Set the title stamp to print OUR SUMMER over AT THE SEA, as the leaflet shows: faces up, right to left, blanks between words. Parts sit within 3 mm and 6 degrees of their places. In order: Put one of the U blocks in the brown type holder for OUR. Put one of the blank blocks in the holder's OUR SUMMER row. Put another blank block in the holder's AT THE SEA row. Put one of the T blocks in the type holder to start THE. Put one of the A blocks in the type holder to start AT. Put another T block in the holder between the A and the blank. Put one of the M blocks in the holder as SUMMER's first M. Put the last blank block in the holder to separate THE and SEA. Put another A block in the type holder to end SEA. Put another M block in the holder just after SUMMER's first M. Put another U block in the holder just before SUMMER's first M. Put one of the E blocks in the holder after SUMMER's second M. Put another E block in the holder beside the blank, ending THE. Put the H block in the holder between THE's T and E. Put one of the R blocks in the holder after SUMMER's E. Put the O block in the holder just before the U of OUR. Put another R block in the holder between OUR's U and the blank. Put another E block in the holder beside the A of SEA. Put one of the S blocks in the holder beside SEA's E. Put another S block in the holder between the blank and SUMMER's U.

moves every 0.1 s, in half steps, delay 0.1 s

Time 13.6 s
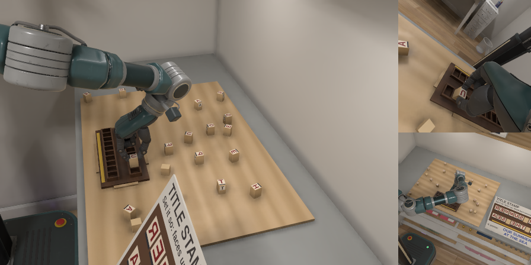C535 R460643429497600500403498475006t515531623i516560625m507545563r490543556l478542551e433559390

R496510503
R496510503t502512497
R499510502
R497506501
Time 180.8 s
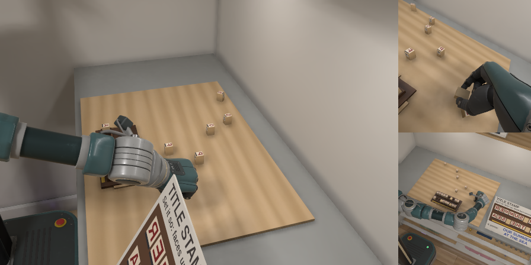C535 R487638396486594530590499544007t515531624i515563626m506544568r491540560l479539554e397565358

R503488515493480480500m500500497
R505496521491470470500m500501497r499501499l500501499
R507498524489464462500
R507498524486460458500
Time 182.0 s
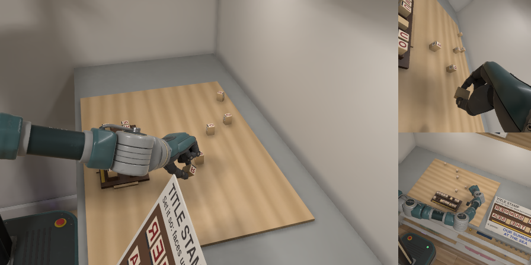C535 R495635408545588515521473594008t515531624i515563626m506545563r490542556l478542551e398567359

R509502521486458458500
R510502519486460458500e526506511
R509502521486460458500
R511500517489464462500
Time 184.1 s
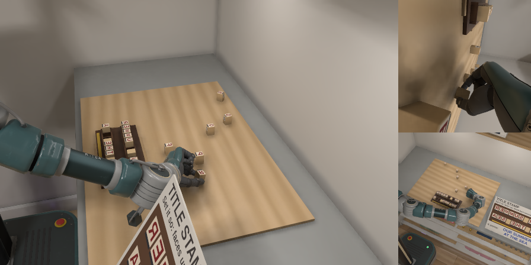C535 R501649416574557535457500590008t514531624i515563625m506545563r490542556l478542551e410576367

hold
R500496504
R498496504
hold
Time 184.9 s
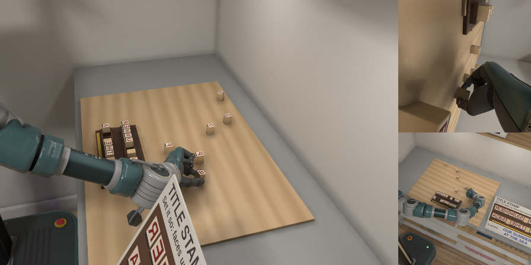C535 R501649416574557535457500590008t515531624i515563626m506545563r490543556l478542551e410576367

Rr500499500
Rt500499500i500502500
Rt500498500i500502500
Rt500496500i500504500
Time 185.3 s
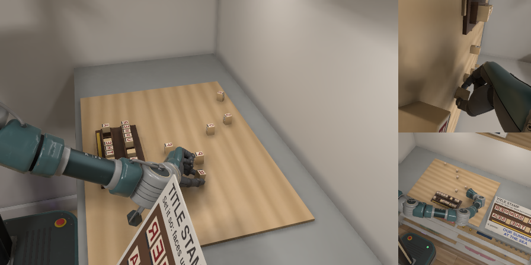C535 R501649416574557535457500590011t515529624i515566626m506545563r490542556l478542551e410576367

Rm500500501r500500501l500500501
Ri500502500m500499505r500500503l500499504
Rm500500506r500499504l500499503
R496496503t501498500i500501500m500500506r500499507l501498505
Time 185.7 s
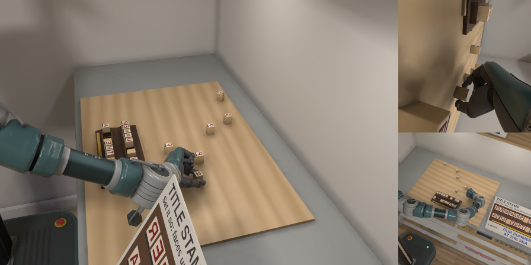C535 R501649416574557535457500590016t514526624i515569626m506544567r490541559l478541554e410576367

R496484503t501496500i500503500m500500504l500499503
R499468502m500501503r500500504l500500503
R500462500499500502500m500500502r500500502l500500502
R499460502496500507500t500499500m500500502r500500502
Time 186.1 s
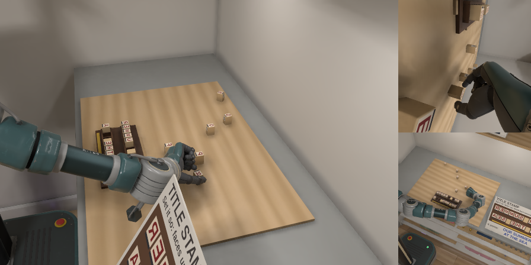C535 R501644416574558535457500590021t515522624i515572626m506544571r490540565l478540557e408574366

R499460502492500514500m500500502l500500501
R500460504489500521500m500500502l500500501
R502472505484500530500
R504486505482500538500l501499501
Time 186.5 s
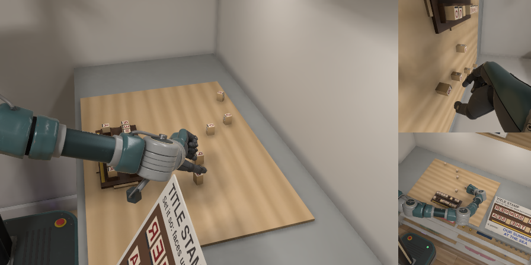C535 R501637417566568531457500590021t515522624i515572626m506544573r490540566l478540559e409570365

R506492506481500540500
R506494506481500540500m500500501
R506494506479500539500
R506494506479500539500
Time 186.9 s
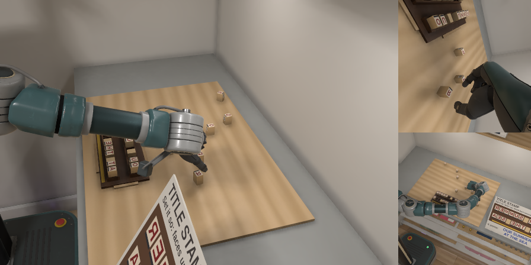C535 R502637417542588521457500590021t515522624i515572626m506544574r490540566l479539559e418567372

R504502505481500535500
R504510505485500528500
R500516504490500519500
R498516504493500512500
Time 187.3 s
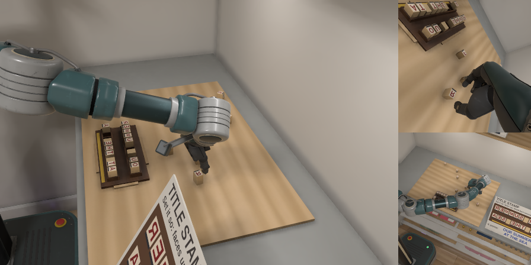C535 R502639417518598509457500590021t515522624i515572626m506544574r490540566l479539559e431567387

R496510503
hold
hold
R497498501500500500500
hold
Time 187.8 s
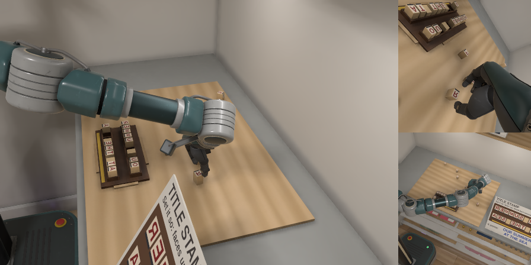C535 R502641417516598507457500590021t515522624i515572626m506544574r490540566l479539559e432568389

hold
R493508501
R489520499t500503500i500496500
R491526500t500505500i500494500
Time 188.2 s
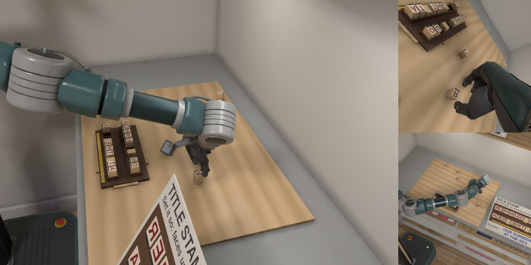C535 R502642417516599507457500590021t515522624i515572626m506544574r490540566l479539559e432569388

R495524502i500493500
R496516503t500504500i500493500
Rt500504500i500493500
R496500503t499504500i500493500
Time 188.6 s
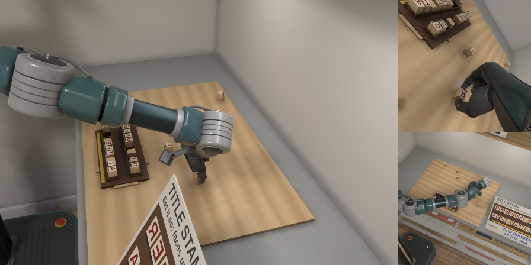C535 R501647417516599507457500590013t515527624i515565626m506544574r490540566l479539559e432571389

Rt499502500i500497499
R496496500t500505499i501493498m500500499r500500499
R496492500t501511497i502488496m500500497r500500497l500500498
R497478501t502515496i503485495e505490503
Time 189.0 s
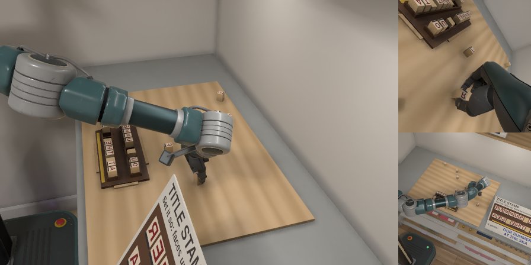C535 R501647417516598507457500590010t515528625i515561626m506544574r490540566l479539559e432571389

R496464503500498500500m500500497r500500497l501500497e500482500
R491454504500494500500t502516496i503484495m500500497r500500497e496476495
R484450505500488500500m500500497l501501497
R469450511500474500500i501485495m500500497r499500497
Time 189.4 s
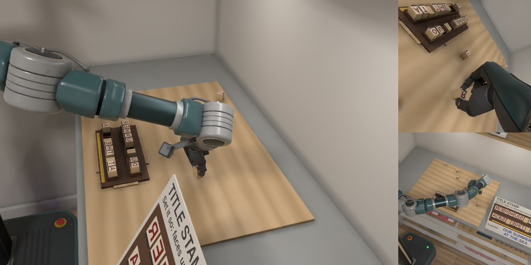C535 R500639417515598508454500589009t515529625i517560626m506544570r491540562l480539556e431565387

R452456517500458500500
R432468525500440500500m500500497r500500497l500500498
R420478530500428500500
R416488530499422502500m500500497r500501497l500500498
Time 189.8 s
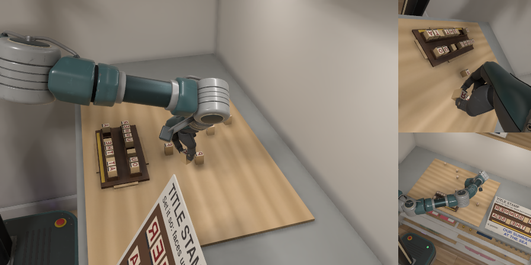C535 R491632421513598512430500572009t515529625i515560626m507544567r490540560l479540554e429561385

R415494532501422503500
R417498532501422503500m500500497l500501499
R417500532499422502500e503486506
R428510529499430502500m500501498r500501499l500501499e506490510
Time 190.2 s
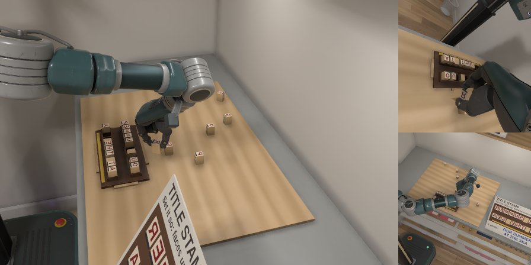C535 R471630428503598517401500514009t515529625i515560626m507544564r490541557l479540552e428557384

R439520524501444503500e508498511
R457524518501460503500
R471524512500476500500r499502499l500501500
R486516506500488500500
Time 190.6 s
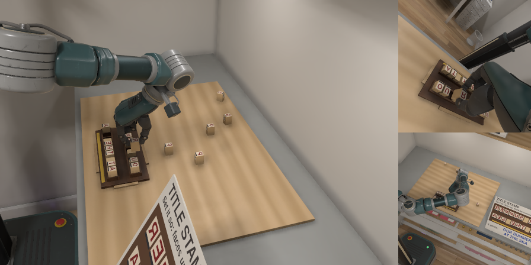C535 R459634433496598517403500476009t515529625i515560626m507545562r490542556l478541551e430558385

hold
hold
hold
R496500503498502499500
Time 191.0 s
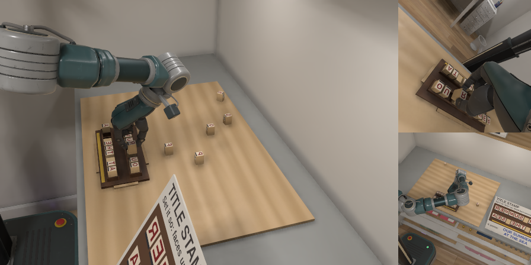C535 R459636433495598517404500473009t515529625i515560626m507545562r490543556l478542551e430558386

R495504502499504497500
R495506502499504497500
R496508500
R497510501
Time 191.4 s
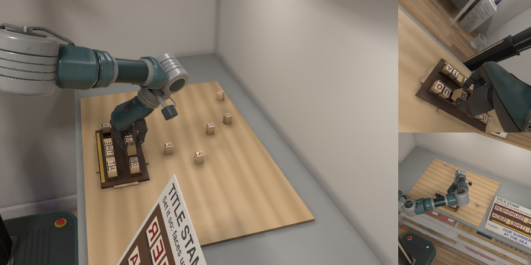C535 R458637433497599517403501475009t515529625i515560626m507545562r490543556l478542551e430558385

R497510501
R497510501
R497510501
R499510502
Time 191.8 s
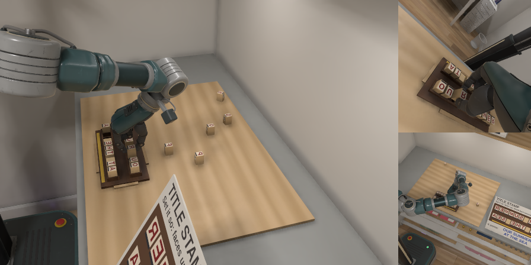C535 R458640433497599517403501475009t515529625i515560626m507545562r490543556l478542551e430559385

R498510504
R496510503
R497510501
R497510501
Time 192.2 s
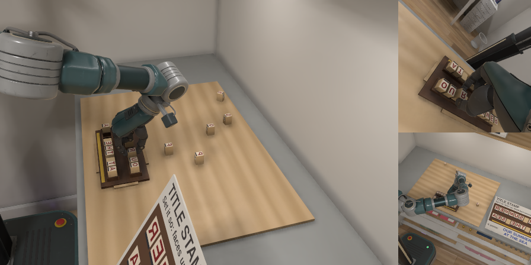C535 R458642433497599517403501475009t515529625i515560626m507545562r490543556l478542551e430560386

R497510501
R497510501t503516495
R497510501
R497510501
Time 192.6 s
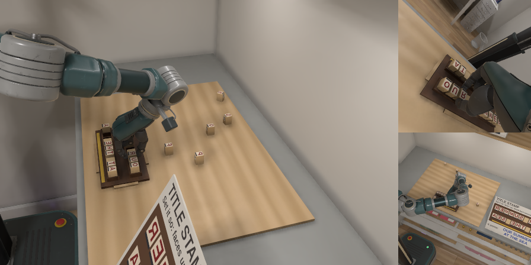C535 R458645433497599517403501475009t516529625i515560626m507545562r490543556l478542551e431561386

R497506501
R497498501
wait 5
Rt501513497i502487496
Rt501506499i501495499
Rt500499500i500501500
Rt500499500i500501500
R499500502t500498500i500502500
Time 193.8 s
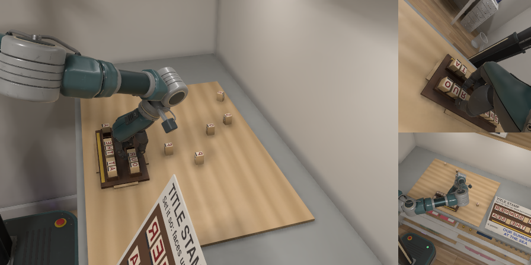C535 R458645433497599517403501475012t516527625i515562626m507545562r490543556l478542551e431562386

Rt500498500
Rt500496500i499505500m500500501r500500501
Ri499506499m500500502l500500503
Rt500499500m500498507r500498506l501498505
Rt499501500m500497507r500499504l501498506
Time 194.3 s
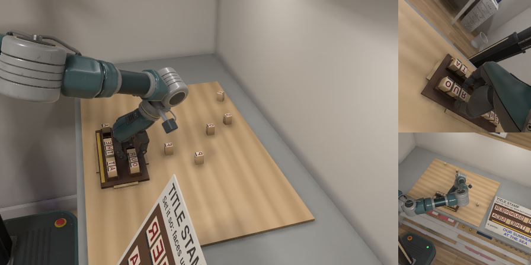C535 R458645433497599517403501475017t516524625i515566626m507545563r490543556l478542552e431562387

Rm500499507r500498506l500499503
R496486503t499498500i500503500r500500503l500500502
R497470501m499501504l500500502
R499462497500504500500t500498500r500500502
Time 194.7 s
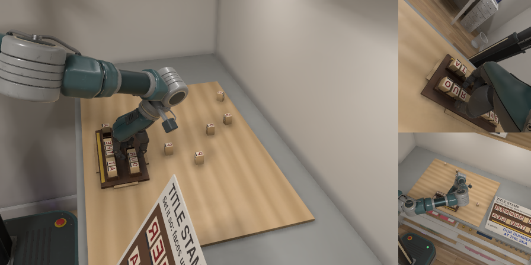C535 R458644433497599517403501475017t515524625i515570625m507543571r490541563l478540557e431561386

R500462496500510500500
R508468486500526500500m500500501
R512474473500542500500r500499501l501499501
R518480462500558500500
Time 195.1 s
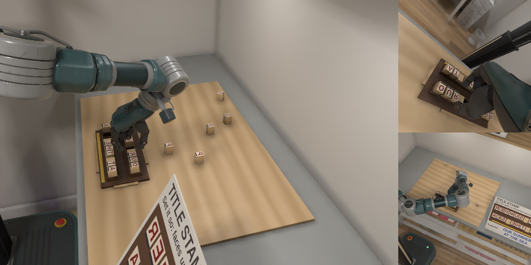C535 R460636431499599517401501489021t515522625i515572625m506543574r490541565l478540559e426559381

R525484454500572500500r500499501
R527492451500580500500
R527496451500580500500e453506457
R527498451498580499500e453500461
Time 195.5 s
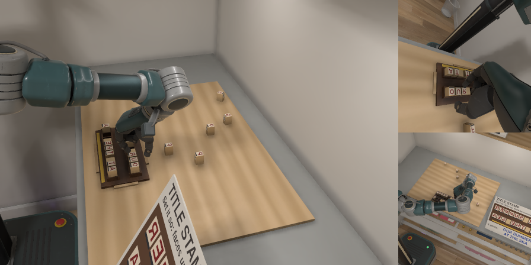C535 R465634422507599516407501536021t515522625i515572625m506543574r490540566l479539560e419560374

R528498452498580499500
R529500450501580498500
R529500450501580498500
R527500451498580499500
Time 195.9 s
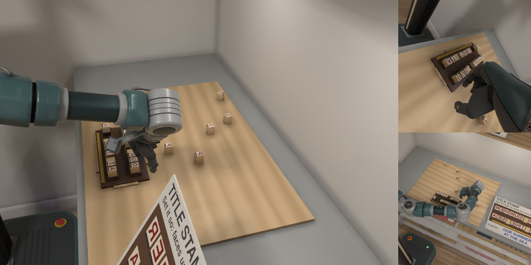C535 R472634410514599509444500583021t515522625i515572625m506543574r490540566l479539560e409561365

R528498452498580499500
R528496452499580497500
R530498453499580497500
R527508458499572497500
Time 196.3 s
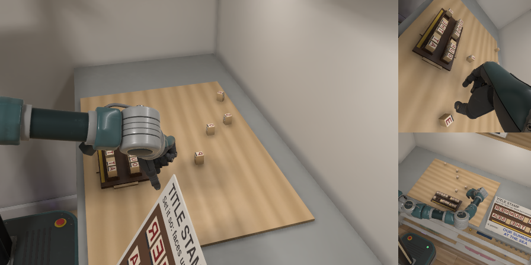C535 R480634397516599498509501600021t515522625i515572625m506543574r490540566l479539560e395564358

R522520464501560498500
R514530474501544498500
R509534484498528499500
R504524493498514499500
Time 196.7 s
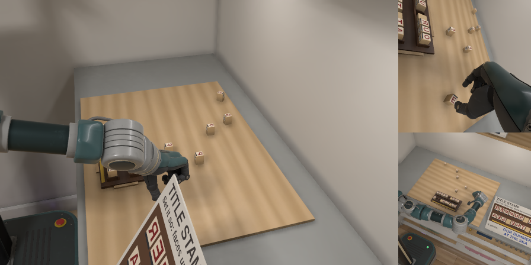C535 R484638390515599493546500589021t515522625i515572625m506543574r490540566l479539560e393565356

hold
hold
hold
R496508500
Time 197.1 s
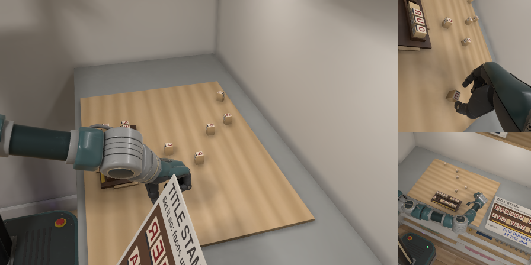C535 R485641389514599491551500586021t515522625i515572625m506543574r490540566l479539560e393565357

R495520497498500499500t500504500i500497500
R496526500t500506500i500495500
R496524503t500506500i500495500
R496514503t500505500i500495500
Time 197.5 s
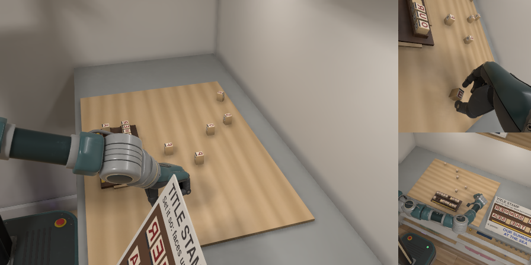C535 R485645388515598491551500586017t515525625i515570625m506543574r490540566l479539560e394565357

R497504501t500505500i500495500
Rt500505500i500495500
Rt500505500i500494500
R496496503t500503499i500496499
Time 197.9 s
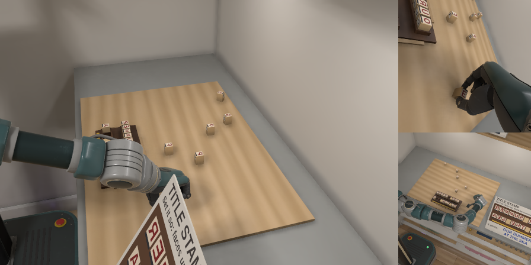C535 R485647388515598491551500586008t515531625i515565626m506543574r490540566l479539560e395565357

R496492503t501509497i502491497m500500498r500501498l500500498
R497478501t501514495i502486495m500500497r500500497l501500497
R496464503500498500500t501515495m500500497
R494454508500494500500t501515495i502486495m500500497r500500497l501501497
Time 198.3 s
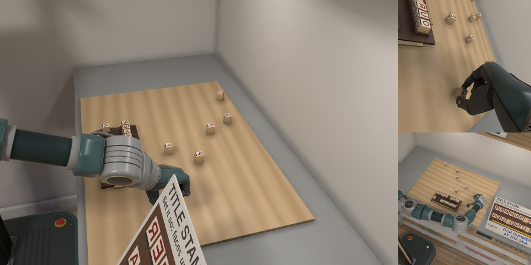C535 R484643388515598491551500586007t515532624i515564625m506543572r490540563l479539557e393565357

R490448515500488500500i502486496m500500497r500500497
R477446531500472500500m500500497l500500498
R465446549500456500500m500500497r500500497l500500498
R451458569500438500500
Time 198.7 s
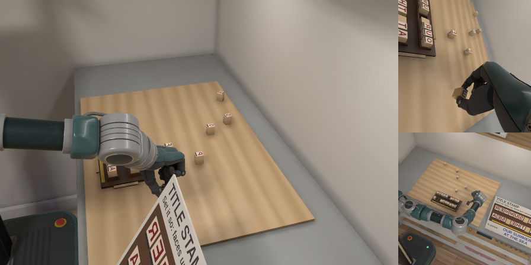C535 R481633393516598493537500593007t515532624i515564625m506544569r490540561l479540555e391565356

R443470581500424500500m500500497r500501497l500501498
R440484586502418501500e537486515
R439494588501418503500t502514496m500500497r500501498l500501498
R441500589501418503500
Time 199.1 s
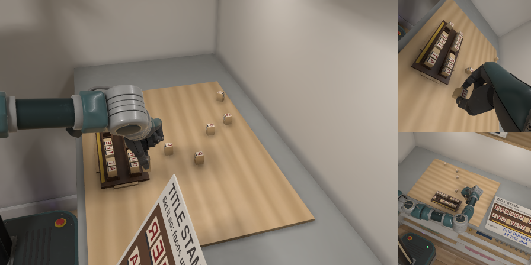C535 R470628410518598503482501598007t515532624i515564625m506544565r490541558l478541553e394563357

R439502588502418501500
R439500588502416501500m500501499r500501499l500501499
R440498586499418502500
R442498587499418502500e573470555
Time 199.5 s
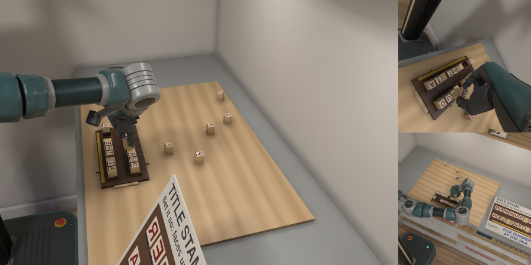C535 R457628429513598513428501569007t515532624i515564625m506544563r490542556l478542551e406562363

R442498587502418501500t501514496i502485495r499501500e577466564
R445498586500420500500
R443502585499422502500
R450514575499430502500
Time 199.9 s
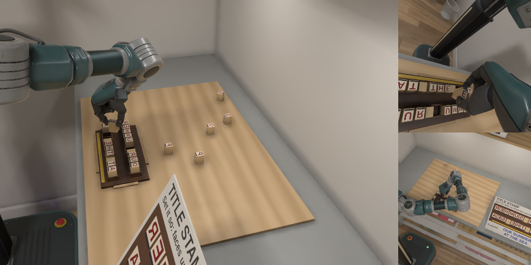C535 R443628451502598517400501507007t515532624i515563625m506545563r490542556l478542551e426556381

R460526562502442501500
R469534545502460501500
R479534527500474500500
R489522512500488500500
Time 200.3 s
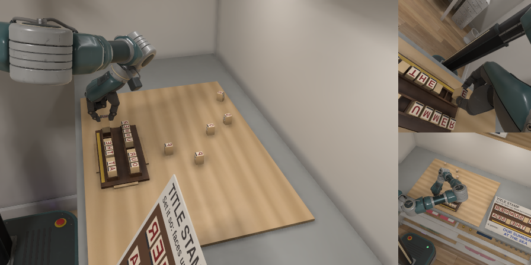C535 R437634461496598517403500476007t515532624i515563625m506545563r490543556l478542551e434557392

R495508504
hold
hold
hold
hold
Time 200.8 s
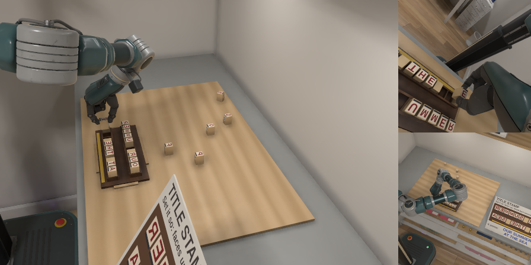C535 R436636461495598517404500473007t515532624i515563625m506545563r490543556l478542551e436559394

R499500502
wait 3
R499500502
R501504503498500499500
R501506503
R499508502e504498509
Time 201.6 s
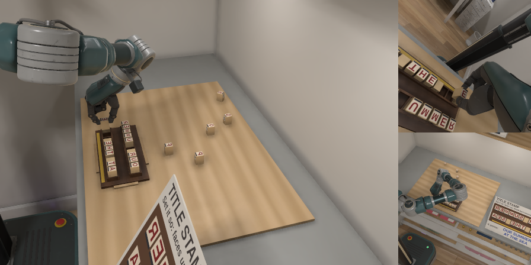C535 R437637461496598517404500473007t515532624i515563625m506545563r490543556l478542551e436559395

R497510501
R497510501
R498512499
R499510502
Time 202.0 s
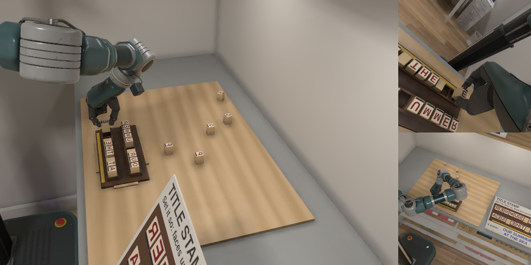C535 R437639461496599516404500473007t515532624i515563625m506545563r490543556l478542551e436559396

R497510501
R497510501
R497512501
R497512501
